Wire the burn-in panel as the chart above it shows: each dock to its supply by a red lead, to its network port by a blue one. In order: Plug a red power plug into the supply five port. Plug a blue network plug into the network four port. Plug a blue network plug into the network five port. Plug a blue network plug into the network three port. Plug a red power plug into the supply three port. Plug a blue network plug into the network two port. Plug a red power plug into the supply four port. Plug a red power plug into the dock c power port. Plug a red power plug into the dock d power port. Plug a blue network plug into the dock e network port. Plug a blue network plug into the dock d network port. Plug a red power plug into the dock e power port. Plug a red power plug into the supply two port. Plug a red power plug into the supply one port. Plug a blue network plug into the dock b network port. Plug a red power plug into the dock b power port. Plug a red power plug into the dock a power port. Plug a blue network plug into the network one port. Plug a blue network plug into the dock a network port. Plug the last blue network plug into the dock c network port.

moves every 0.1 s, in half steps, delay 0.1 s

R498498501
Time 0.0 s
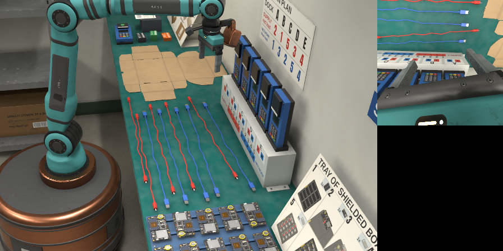C535 R523710650500600500454500589110

B496497494
B486490480
R493496497 B473482462
B462475448
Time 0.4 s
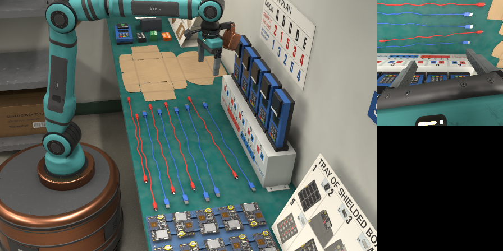C535 R520710640500600500458500591110

B457471440
B457471440
B462475446
B472482460
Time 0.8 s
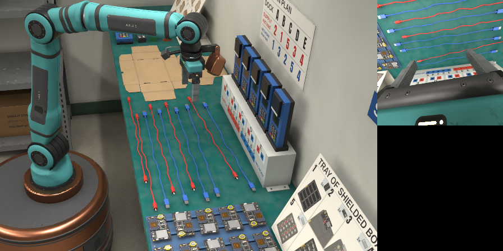C535 R501710593500600500474500597110

B486490479
hold
hold
hold
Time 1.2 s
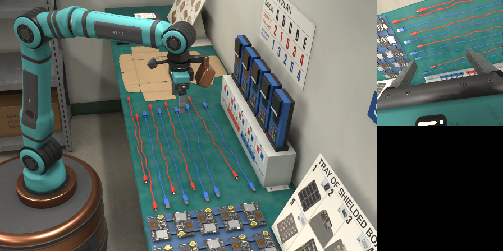C535 R495710581500600500479500598110

hold
R502504499501504497460
R512512500501510494460
R522522497502520489460
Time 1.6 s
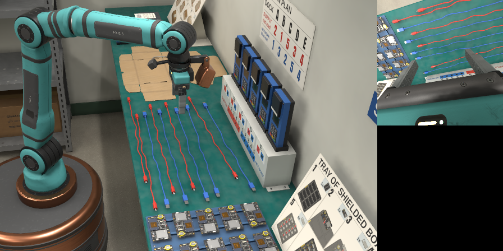C535 R495711580500600500481500598095

R530528495502526484460
R534534494501530483461
R536536493500530481500
R536536493500530481500
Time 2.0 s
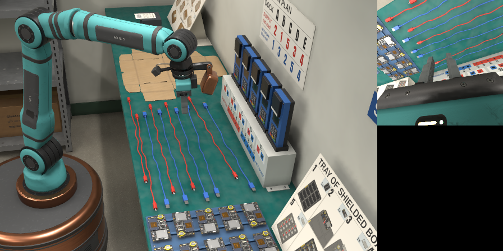C535 R501717579509600501497500600027

R534534494500530481500
R534536494498530482500
R536536493497530481500
R536536493495530482500
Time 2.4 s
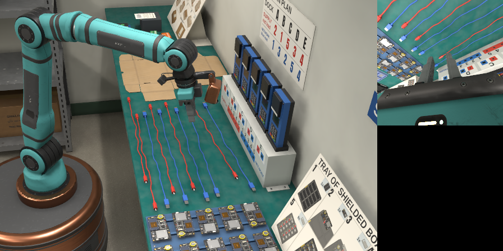C535 R508724578520598497516500599027

R534534494495530482500
R534536494493530483500
R534536494492530481500
R534536494492530481500
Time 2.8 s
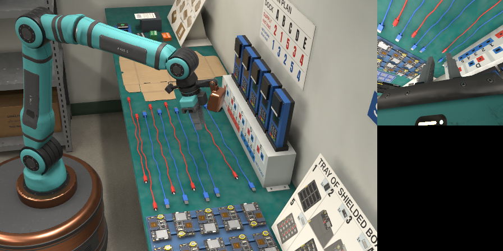C535 R515731576529595489535500594027

R534534494491530482500
R534536494492532484500
R536536493490532485500
R534536494490530485500
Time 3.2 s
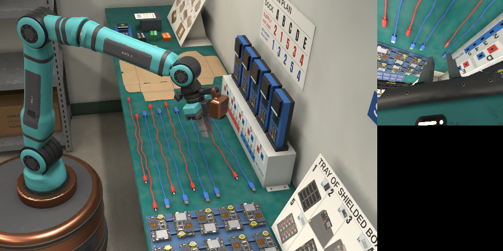C535 R522738575536591478553500585027

R534536494488530486500
R533534492488530486500
R534536494487530487500
R534536494486530485500
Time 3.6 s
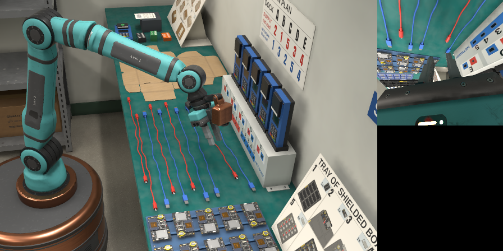C535 R528746573538585465568500573027

R534536494486530485500
R533534495485530488500
R533536492486530490500
R534536494485532491500
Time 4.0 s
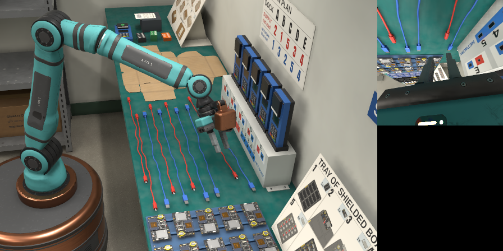C535 R535753572536579450581500559027

R533536492483532489500
R533536495483530492500
R531534496483528492500
R527526497487524494500
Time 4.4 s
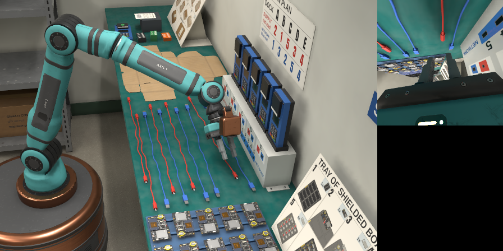C535 R542760570529571436591500542027

R519518497489518495500
R509508499
R502502499497504499500
hold
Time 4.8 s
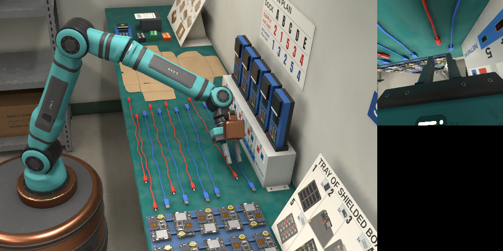C535 R545764570524567429595500532027

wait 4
R497496502
R496494501
hold
hold
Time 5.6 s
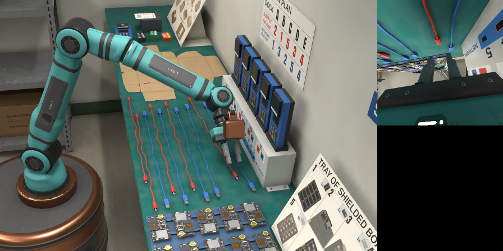C535 R545764570524567429595500532027

hold
R500510500500502500500
R502524496
R506540494500504500500
R506548491500504500500
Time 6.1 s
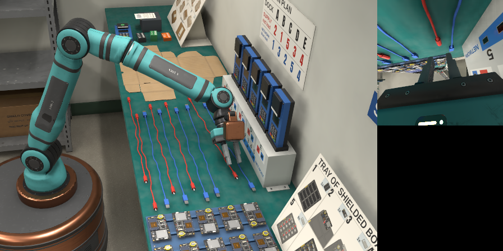C535 R545765569523567429595500531027

R503544493
R499534496
R497518499
hold
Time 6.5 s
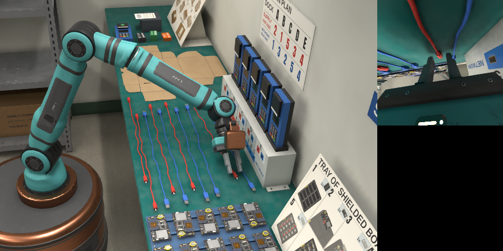C535 R546774568522567429596500530027

hold
hold
R498496501500500500473
hold
hold
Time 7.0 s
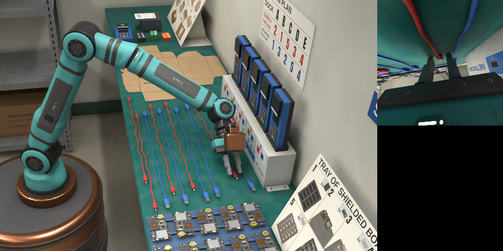C535 R546775568522567429596500529027

hold
hold
hold
R497480502500496500500
R494462506500490500500
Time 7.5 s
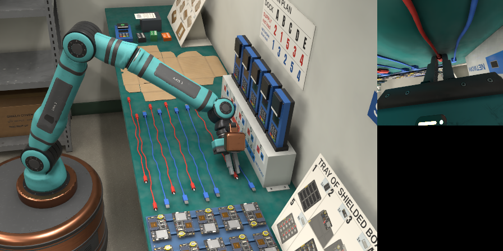C535 R546775568522567429596500530011

R480442518499478498500
R465434530499468498500
R451432542499460498500
R447434547502456499500
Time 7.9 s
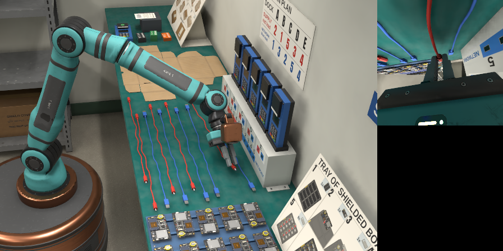C535 R543765571532566432590500543011

R446436550502456499500
R445436548502456499500
R445436551500456500500
R444438549500454500500
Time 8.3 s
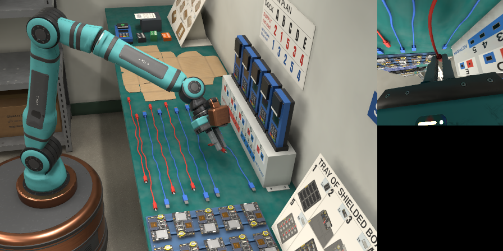C535 R533754580550566444575500567011

R445436551500454500500
R444436549502454499500
R445436551502456499500
R445436551500456500500
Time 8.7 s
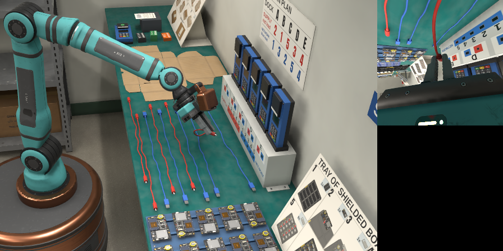C535 R523743589564566461552500585011

R448438551500454500500
R450444552501454502500
R465460556501454502500
R487486564500456500500
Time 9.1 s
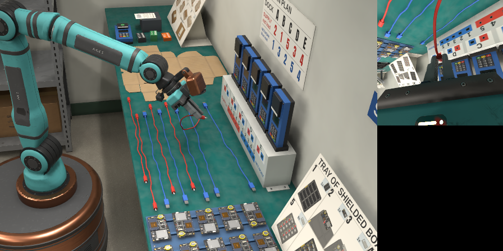C535 R514733598572567480527500596011

R523526568500460500500
R552558569502466499500
R571580564503474501500
R577588559503478501500
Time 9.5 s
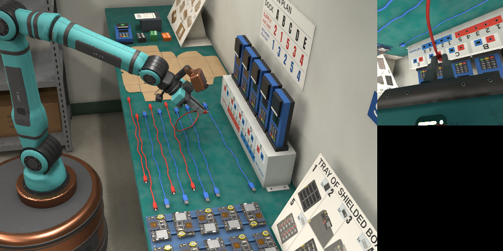C535 R519738610575566497503500600011

R577590555500480500500
R577590555500480500500
R573586550500482500500
R570578545500480500500
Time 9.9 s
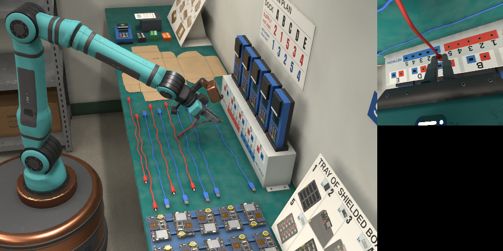C535 R533754620574567507491500600011

R555562533500482500500
R539544520502484499500
R521522510502490499500
hold
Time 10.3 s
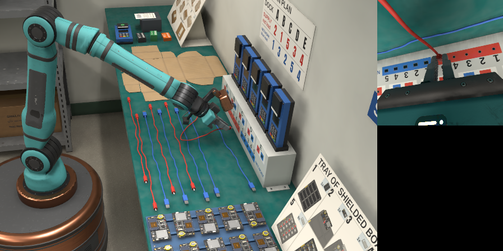C535 R543766625573567515480500598011

hold
hold
hold
hold
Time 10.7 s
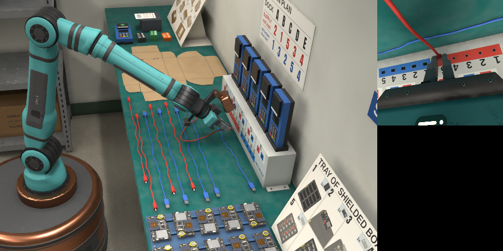C535 R544766625573567516479500598011

hold
R503498501
R510498501
R517498503
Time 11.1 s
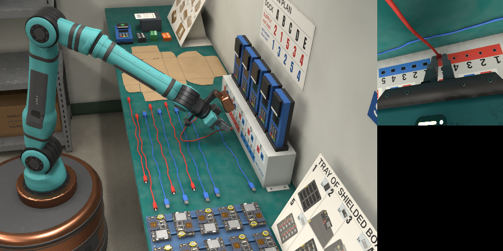C535 R544766625573567516479500598011

R518498505
R519498507
R520496506
R522496507
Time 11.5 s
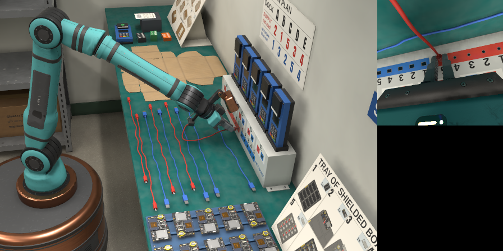C535 R548767626573567516479500598011

R522496507
R519496507
hold
hold
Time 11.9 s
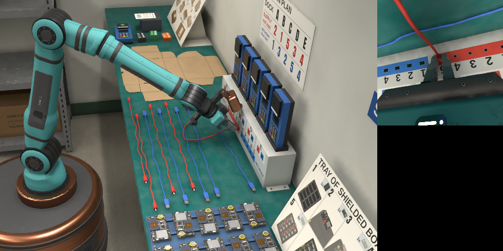C535 R550766626572568516479500598011

R504496502
R501496502
R498496501
R496496501
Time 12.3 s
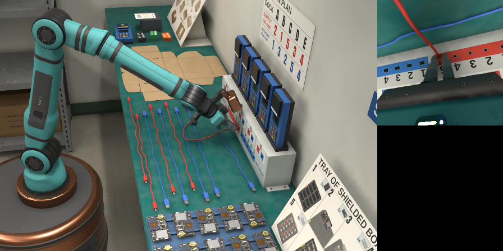C535 R550766626572567516479500598011

hold
hold
hold
hold
R496496501500500500510
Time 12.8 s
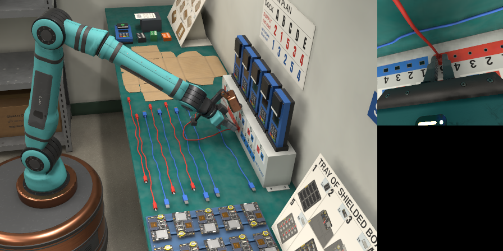C535 R550766626573567516479500598011

hold
hold
hold
R494490502
R486474500
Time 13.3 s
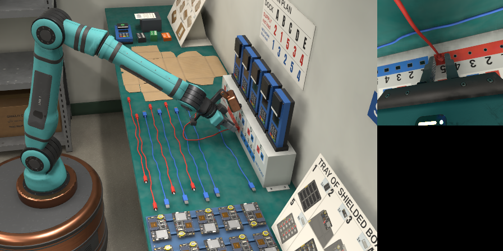C535 R550766626573567516479500598021

R478462485500508500510
R473458463503520501500
R473462441504532499500
R473470427506540498500
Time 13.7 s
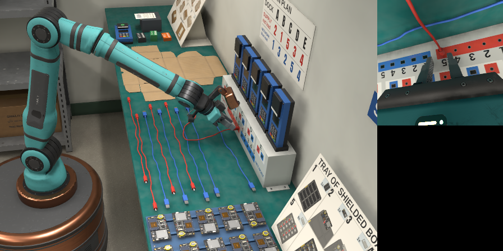C535 R547761624573567513484499599031

R479478421504544499500
R487484418504544499500
R499492419504542499500
R508498418503540498500
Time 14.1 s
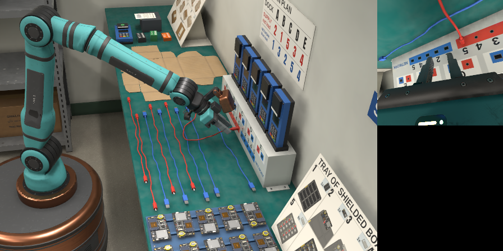C535 R543757610575567496510495599031

R516504415503540498500
R523506415503538498500
R526506416503538498500
R528510415503538498500
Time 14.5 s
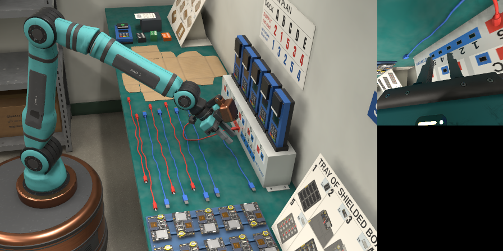C535 R545758594572566480534492594031

R528508415502538496500
R528510415502538496500
R527508418502538496500
R527510418502538496500
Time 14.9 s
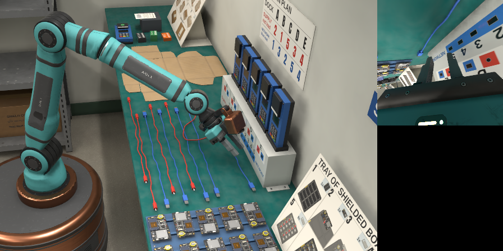C535 R551760579567566465554489583031

R527508418502536496500
R527510418502536496500
R524508427501532497500
R519504442499526496500
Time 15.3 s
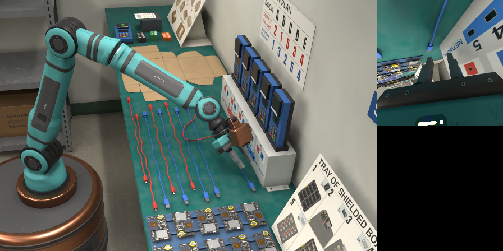C535 R556762564559566452572486568031

R512500463501518497500
R502498482499510498500
hold
hold
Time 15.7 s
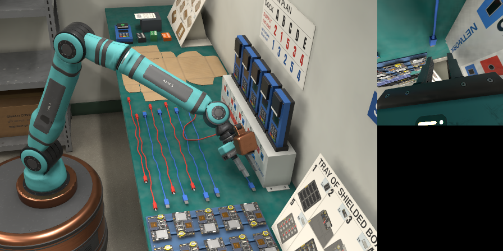C535 R559763555553565446580484558031

R498496501
hold
R500502500500502500500
R499514496500504500500
R502530492500506500500
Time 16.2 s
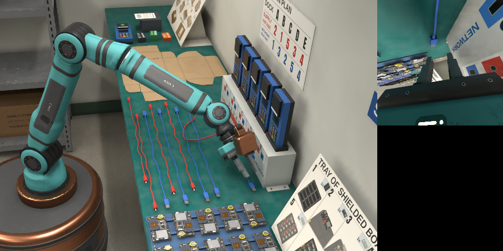C535 R559764555552565445580484558031

R503542491500508500500
R503546493
R503540498
R502526499
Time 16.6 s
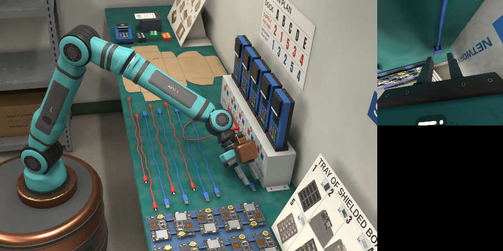C535 R560772553550565443582485554031

hold
R498502501
hold
R498498501500500500469
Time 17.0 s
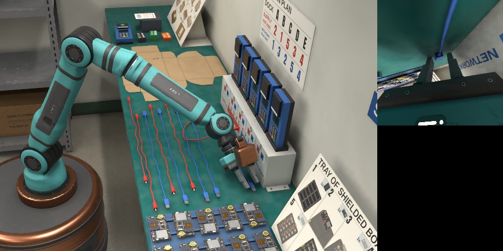C535 R560775553550565443582484554031

hold
hold
hold
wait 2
R497482502500496500500
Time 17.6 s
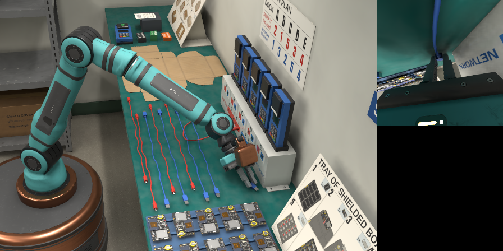C535 R560775553550565443582485554014

R493466504498490501500
R479456512498478501500
R465458520497470502500
R451466527497462502500
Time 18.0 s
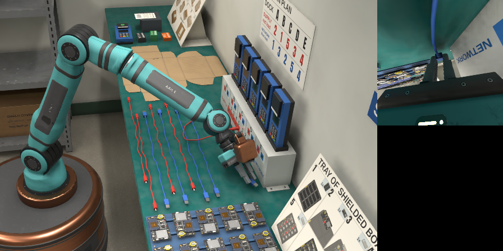C535 R558770554554565447578486561014

R447470532497460502500
R446476531497460502500
R448480530498464504500
R451482527498466504500
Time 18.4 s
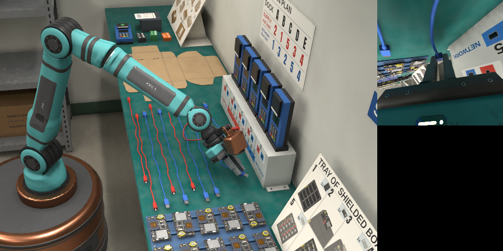C535 R549765559565565460560489579014

R455480527497468502500
R457482526497468502500
R455482527497468502500
R455482527497466502500
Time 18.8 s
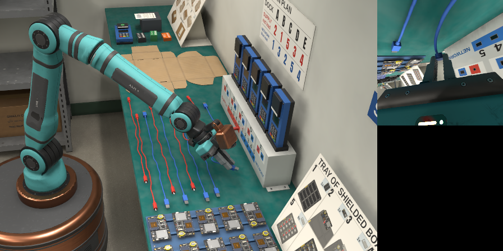C535 R541763564570565472544491590014

R454480528497466502500
R454480532496462501500
R459480539496460501500
R479484548496458501500
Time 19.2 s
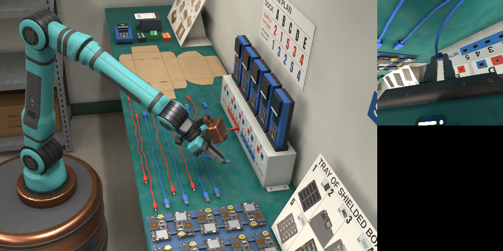C535 R533760570574566487523494597014

R507490558496458501500
R548502566496462501500
R578512568496466501500
R591522562497470499500
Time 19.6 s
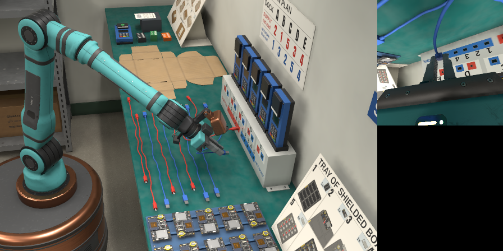C535 R536759580575566503498498600014

R585528552496474498500
R561528534498478497500
R539524520499482498500
R517512508
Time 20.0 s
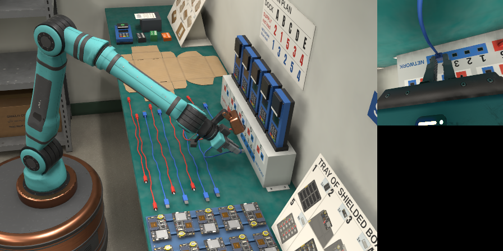C535 R550764588574566514482500598014

hold
R499498503
hold
hold
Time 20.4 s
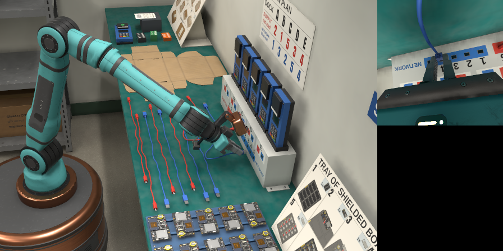C535 R552766589574566516479499598014

R504500502
R509500503
R517500503
R519498504
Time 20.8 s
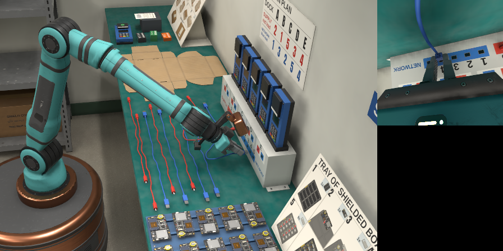C535 R553766589574566516479499598014

R520496506
R520496506
R520498506
R523498506
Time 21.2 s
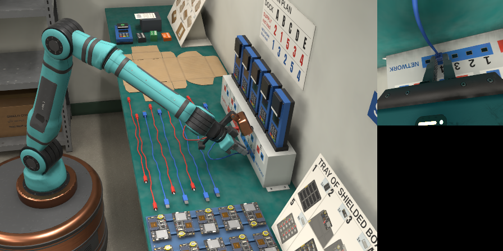C535 R557766590573566516479499598014

R518498505499500498500
hold
hold
R505498504
R501498502
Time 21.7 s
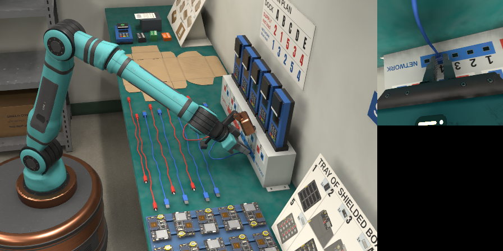C535 R558766590573566516479500598014

R498498501
R496498501
hold
hold
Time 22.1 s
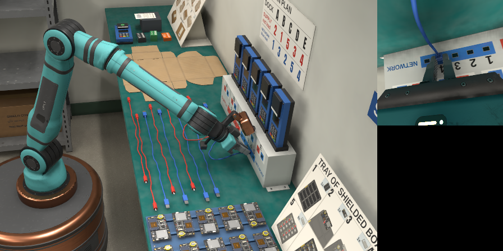C535 R558766590574566516479500598014

R497498502500500500510
R497498502500500500507
R496494501
R490480499
